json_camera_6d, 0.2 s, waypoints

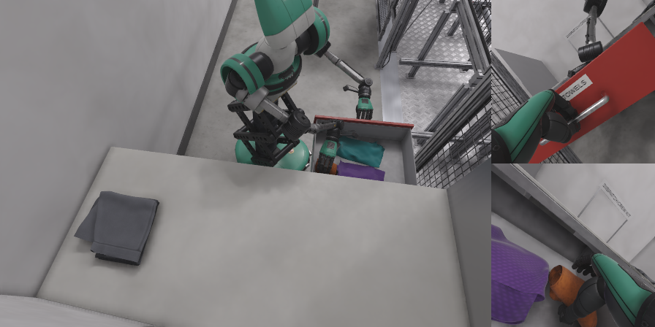R 408 24 1373, -10 86 51, -33 45 -83, 77, tips 16 3 122, 21 95 125, 4 95 126, -13 96 122, -27 95 107. L 607 -217 1483, -7 93 37, 21 -35 91, 0, tips 15 -39 124, 22 -52 125, 5 -50 125, -14 -53 122, -29 -54 110. Base. Camera 1950, -8 -49 -87
{"right": {"position": [0.408, 0.024, 1.373], "rotation": [0.939, 0.251, -0.236, -0.329, 0.451, -0.830], "gripper": 0.077, "thumb": [0.016, 0.003, 0.122], "index": [0.021, 0.095, 0.125], "middle": [0.004, 0.095, 0.126], "ring": [-0.013, 0.096, 0.122], "little": [-0.027, 0.095, 0.107]}, "left": {"position": [0.607, -0.217, 1.483], "rotation": [-0.976, -0.138, 0.169, 0.208, -0.348, 0.914], "gripper": 0.000, "thumb": [0.015, -0.039, 0.124], "index": [0.022, -0.052, 0.125], "middle": [0.005, -0.050, 0.125], "ring": [-0.014, -0.053, 0.122], "little": [-0.029, -0.054, 0.110]}, "base": [0.000, 0.000, 0.000]}

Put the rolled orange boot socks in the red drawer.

{"right": {"position": [0.408, 0.021, 1.374], "rotation": [0.940, 0.252, -0.228, -0.323, 0.453, -0.831], "gripper": 0.096, "thumb": [0.015, -0.014, 0.120], "index": [0.021, 0.097, 0.125], "middle": [0.004, 0.098, 0.126], "ring": [-0.013, 0.098, 0.121], "little": [-0.027, 0.098, 0.105]}, "left": {"position": [0.609, -0.218, 1.480], "rotation": [-0.979, -0.136, 0.153, 0.192, -0.348, 0.918], "gripper": 0.000, "thumb": [0.017, -0.073, 0.106], "index": [0.021, -0.042, 0.120], "middle": [0.005, -0.049, 0.124], "ring": [-0.012, -0.049, 0.120], "little": [-0.026, -0.047, 0.107]}, "base": [0.000, 0.000, 0.000]}
